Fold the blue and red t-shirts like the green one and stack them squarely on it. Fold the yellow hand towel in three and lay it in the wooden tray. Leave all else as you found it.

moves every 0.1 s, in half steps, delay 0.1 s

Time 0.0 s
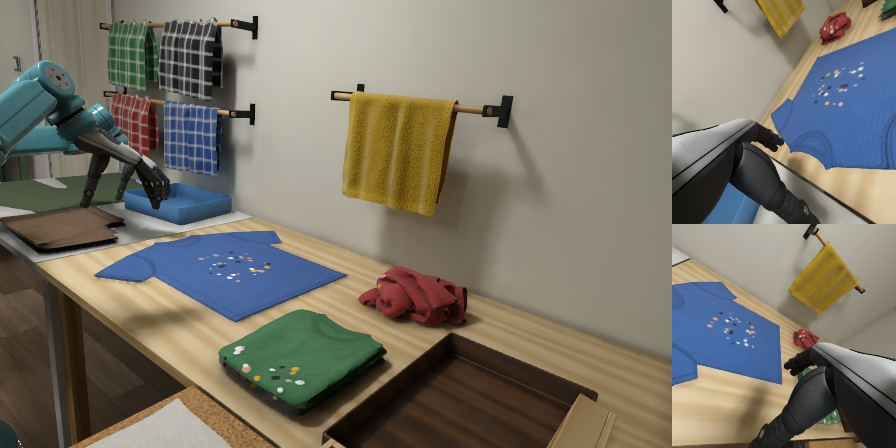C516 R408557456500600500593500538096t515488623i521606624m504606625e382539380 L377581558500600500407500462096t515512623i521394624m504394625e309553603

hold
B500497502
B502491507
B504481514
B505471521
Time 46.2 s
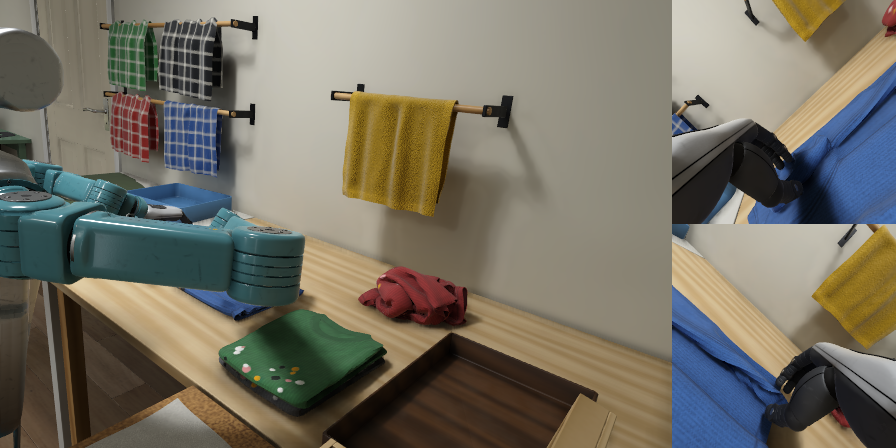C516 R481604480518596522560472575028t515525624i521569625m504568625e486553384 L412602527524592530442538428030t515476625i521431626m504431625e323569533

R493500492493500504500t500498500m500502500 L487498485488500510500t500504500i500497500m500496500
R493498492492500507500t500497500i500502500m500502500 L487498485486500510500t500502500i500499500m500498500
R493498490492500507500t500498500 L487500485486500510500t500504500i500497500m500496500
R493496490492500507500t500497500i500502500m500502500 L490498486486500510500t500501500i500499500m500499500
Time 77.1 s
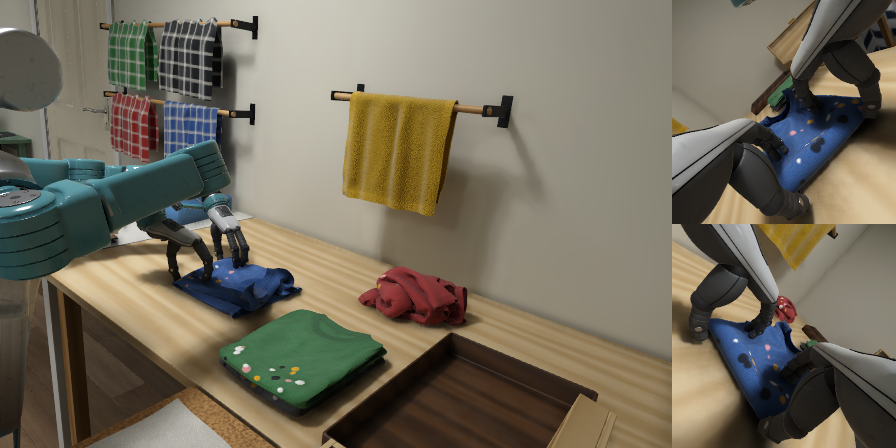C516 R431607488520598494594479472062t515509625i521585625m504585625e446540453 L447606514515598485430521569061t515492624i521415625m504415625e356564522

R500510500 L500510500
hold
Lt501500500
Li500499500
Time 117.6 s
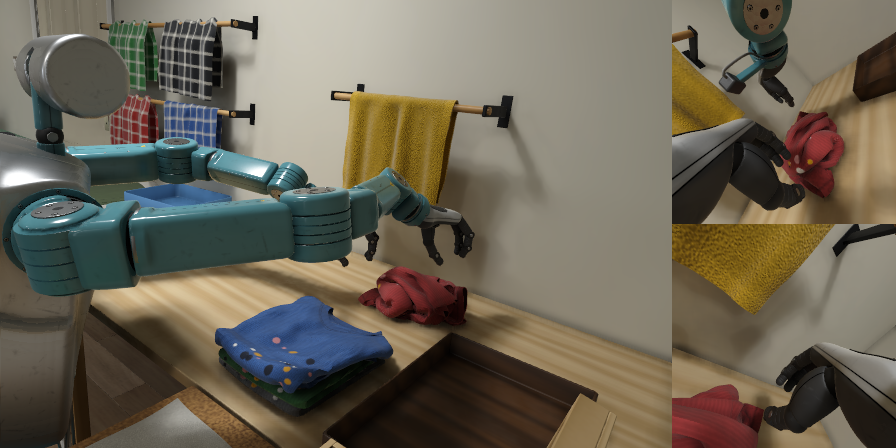C516 R571578477536592513587461532033t515523624i521570626m504571625e501542395 L523587486530595504406530486038t515480624i521426625m504427625e417546509

R531520505501512498500m500499500 L520520496499504502500
R529522506501510498500 L518520497499504502500
R527522506499508498500 L516522497
R525520505499506498500 L512520498501502502500
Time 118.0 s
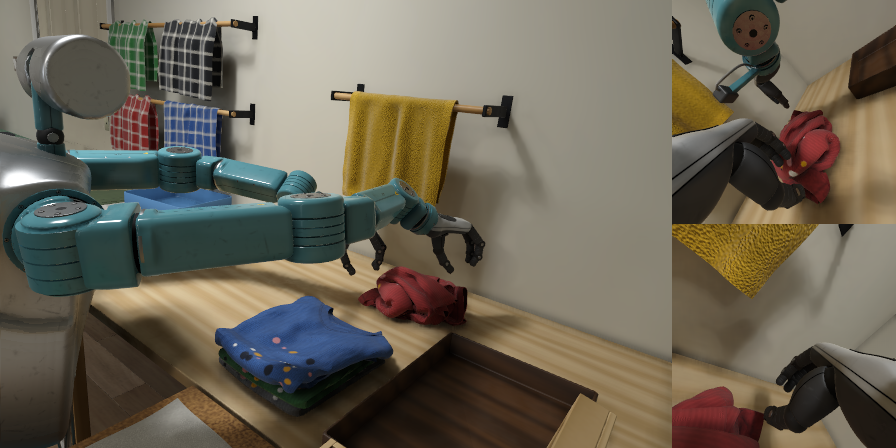C516 R577583478538592511588460525033t515523624i521570626m504570625e499546402 L527592486528596503405528489038t515480624i521426625m504427625e420550504

R514512504
L502504499
hold
L500500500
hold
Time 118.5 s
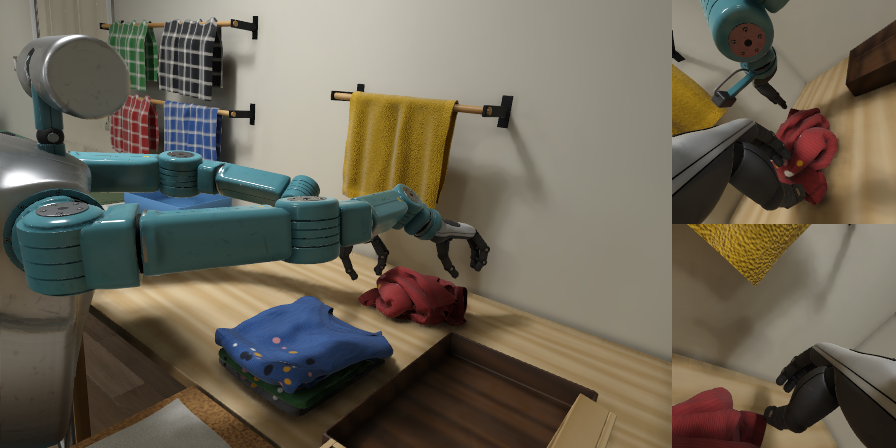C516 R580585478539591510588460523033t515523624i521570626m504570625e498548407 L528594485527596503404528490038t515480624i521426625m504427625e422551501

hold
R502510499 L498512499
R502522499499502502500 L494526500
R501528502 L494532500e494524508
R501524502499500504500 L494528500e496526507
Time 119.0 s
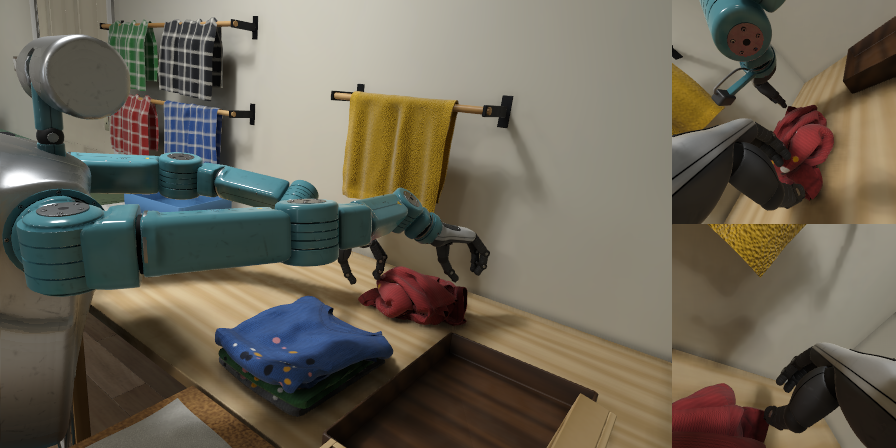C516 R580588478538592509589460522033t515523624i521570626m504570625e497549408 L527598485527596503404528490038t515480624i521426625m504427625e421553502

R501522502 L496526499
R500520500 L496524501
R500518500499500502500 L498520501
R502518499 L500518500
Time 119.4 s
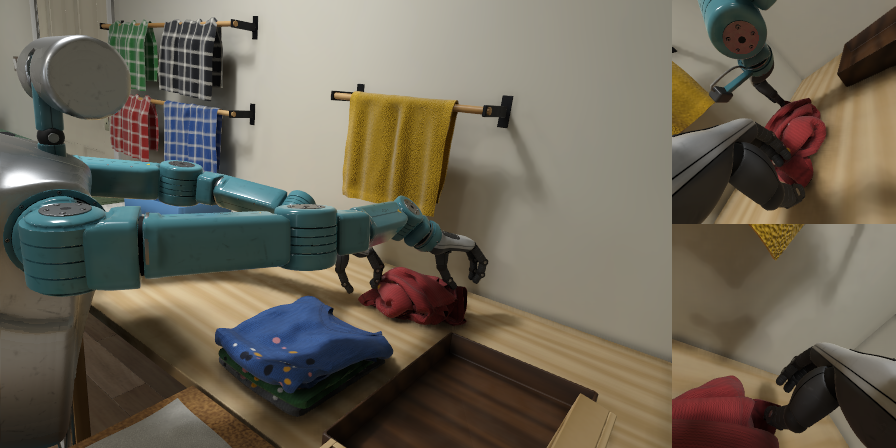C516 R580592478537593509590462523033t515523624i521570626m504570625e497551409 L526603485527596503404528489038t515480624i521426625m504427625e421557503

R500518500499500502500 L502518499
R500516500501500502500 L502516499
R500514500501500502500 L502514499
R500514500499500502500 L504512501
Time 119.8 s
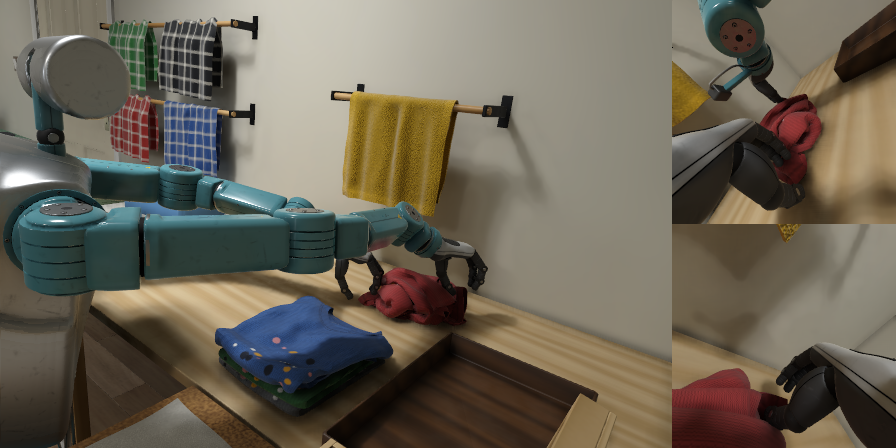C516 R580596478535593509590464523033t515523624i521570626m504570625e496553411 L527606485527596503404528489038t515480624i521426625m504427625e421559502

R500514500499500502500 L506512500
R500510500 L506508500
R500506500501500502500
hold
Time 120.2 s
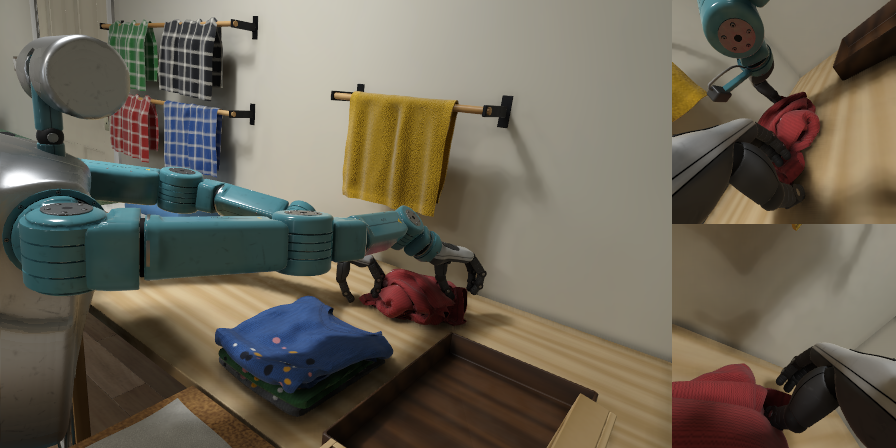C516 R580598478534594508591465523033t515523624i521570626m504570625e496555412 L528608485527596503404528490038t515480624i521426625m504427625e421561500

L501506502
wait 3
R502508499 L501508502
R502512499t500502500i500499500m500498500 L502510501t500498500i500502500m500502500
R500512500t500504499i500497499 Lt500496500i500503500m500501500
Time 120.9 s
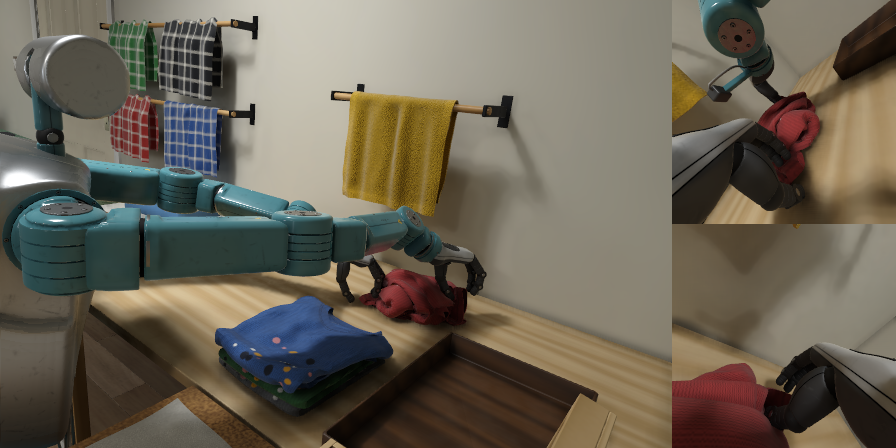C516 R580599478533594509591466523033t515523624i521570626m504570625e496555412 L528608485527596503404527490038t515479624i521426625m504427625e421561500

Rt500502500i500499500m500499500 Lt501489498i500507499m500503499
Lt501483496i500511497m500505498
Lt500502500i500499500m500500501
Lt499509502m500499501
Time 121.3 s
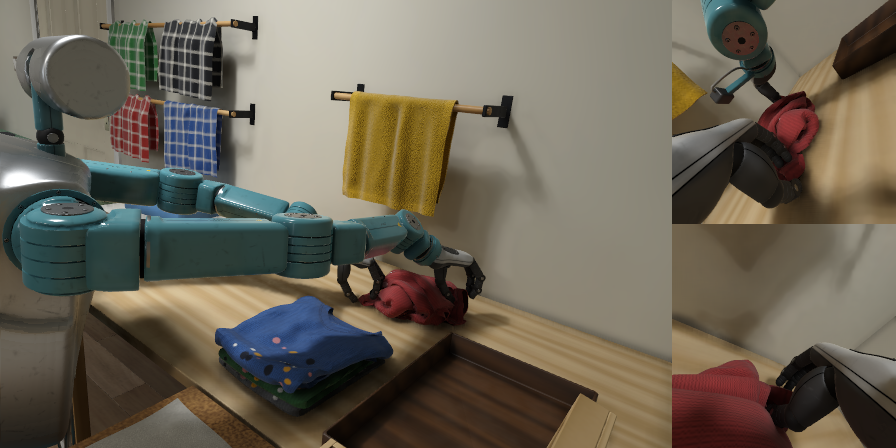C516 R580601478533594509591466523029t516525624i521569625m504569625e496556412 L528609485527596503404527489023t516470623i521433624m504430624e422561500

Lt499511503
Lt499510502
Rt500501500i500498500m500499500 Lt500503501i500501500m500501500
Rt500506499i500495499m500498499 L502504501t500504501
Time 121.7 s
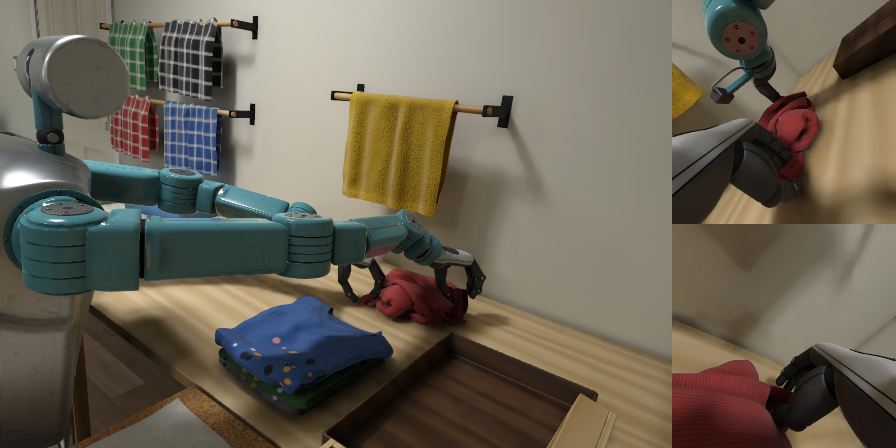C516 R580600478533594509591466523029t516525624i521569626m504569625e496556412 L528609485528596503404528490028t515472623i521429625m504429625e422561500

Rt499500500i500499500m500499500 Lt500503501i500501500
Rt500506499i500496499m500498500 Lt500497500i500502500m500501500
Rt500500501i500499500 L502504499t501489498i500506499m500503499
Rt500503500i500497500m500499500 Lt501482495i500511497m500506498
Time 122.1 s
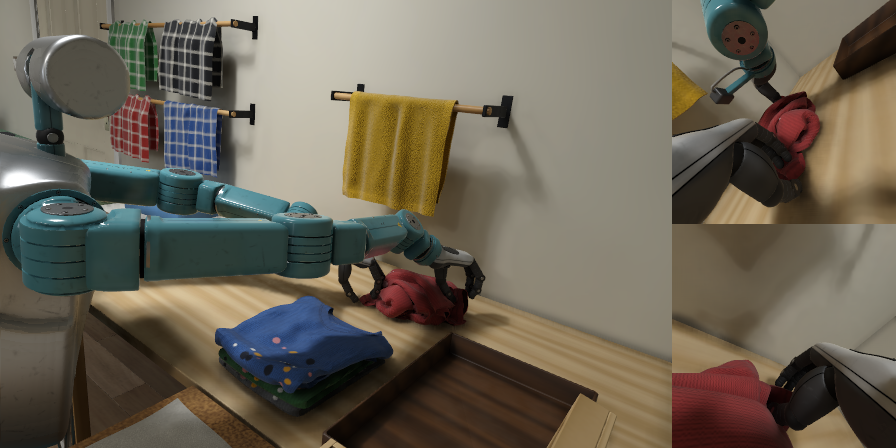C516 R580600478533594509591466523022t515529624i521565625m504567625e496556412 L528609485527596503404528489026t516472624i521431625m504430625e422561499

R500500500t501510498i500493499m500497499 L502502499
Rt500499500i500501500m500499500 Lt499510502i500497501m500500501
hold
Rt499495501i500503501m500499501 Lt499513504i500495503m500499502
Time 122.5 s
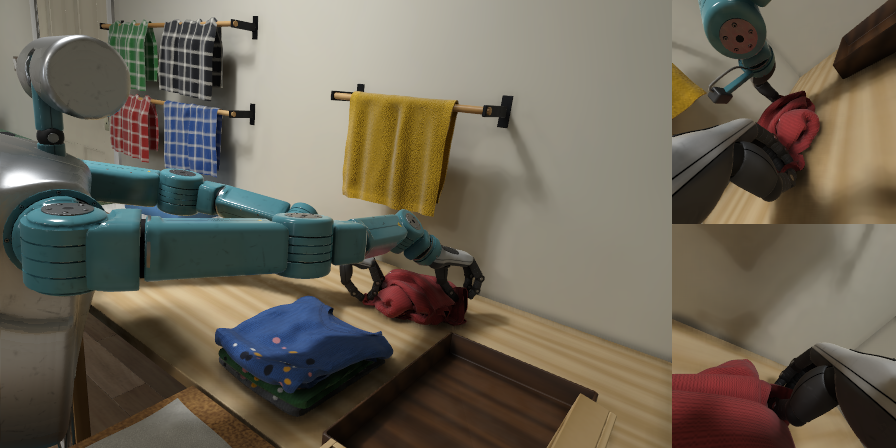C516 R580600478533594509591466523016t516533623i521562625m504565625e496556412 L529609485527596503404528489013t516464622i521437624m504434624e422561499

Lt500500501i500499500m500499500
Rt500502500m500498500 L501502502t500494499i500504499m500502499
Rt500503500i500498500 L502502501t501487497i500508498m500504499
R498502501t501508498i500495499m500497499 Lt501486496i500508498m500505499
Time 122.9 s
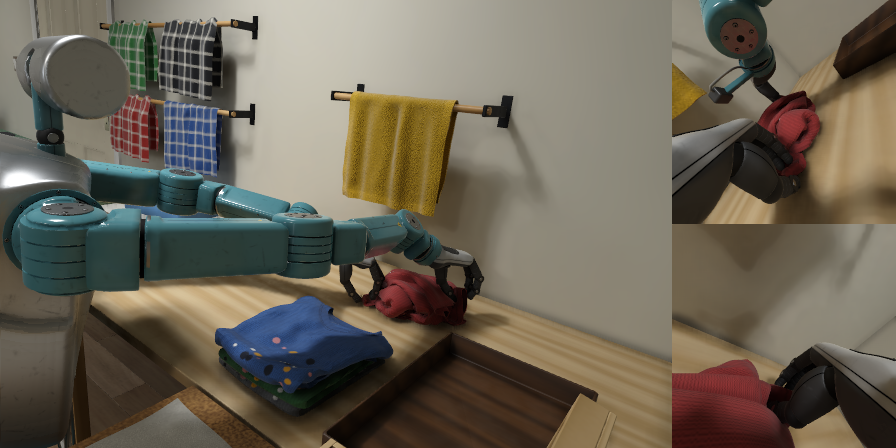C516 R580600478533594509591466523019t515530624i521564625m504564625e496556412 L529609486527596503404528489016t515467623i521436624m504434625e422561499

Rt500502500i500498500m500499500 L502498499t501491497
Rt500499500 Lt500497499
Lt500502501i500500501
Rt499499501i500499500m500498500
Rt500503499i500497499m500499499 Lt500498500i500502500m500501500
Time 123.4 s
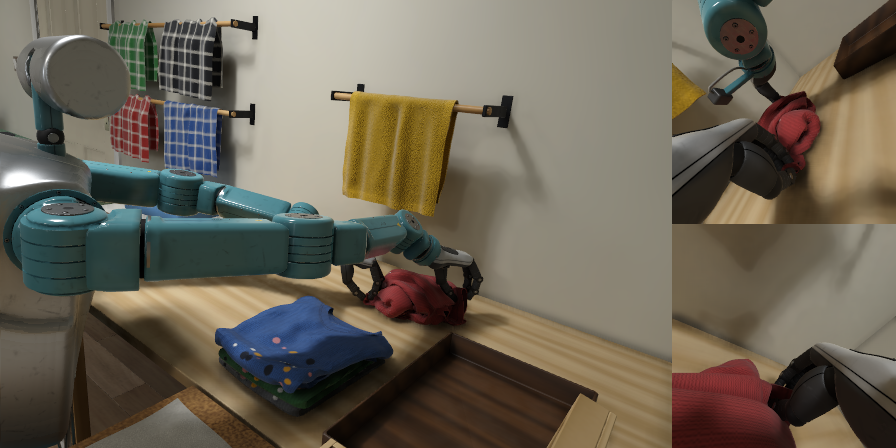C516 R580601478533594509591466523015t515532624i521561625m504562625e496556411 L529609485527596503404528489004t516458621i521441624m504438624e422561498

Rt500501500i500498500m500498500 L502500501t500495499i499504499m500503500
Rt500503500i500498500m500499500 Lt501492497i499506498m500504499
Rt501508498i500495499m500497500 L502500499
Rt500499500i500499500m499500500 Lt500495498
Rt500505499i500496499m500498500 Lt500497499i500504499m500501500
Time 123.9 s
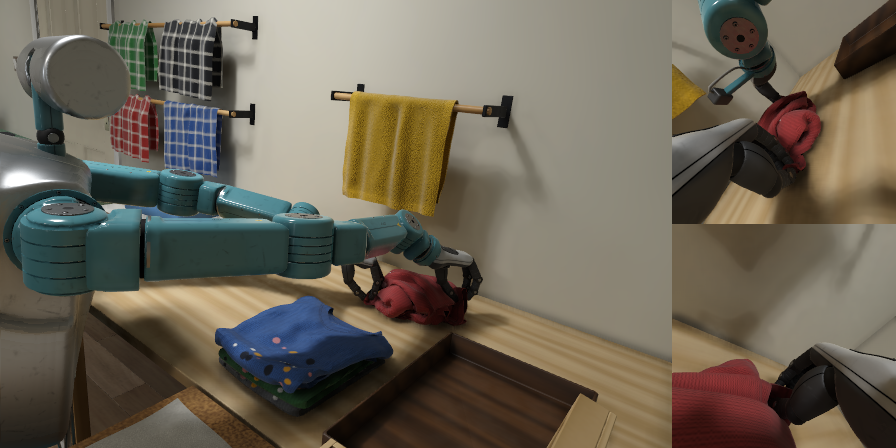C516 R580600478533594509591466523009t515536624i521558625m504560625e496556411 L529609486527596503404528490001t516457621i520442624m504441624e422561498

Rt500507498i499495498m500497499 Lt501495499i500505499
R499500498t501515495i499490496m500494498 Lt501489496i500508497m500503499
Rt502515494i499490496m500494497 L502500499t501488495i500509496m500504498
Lt501487495i500510496m500505499
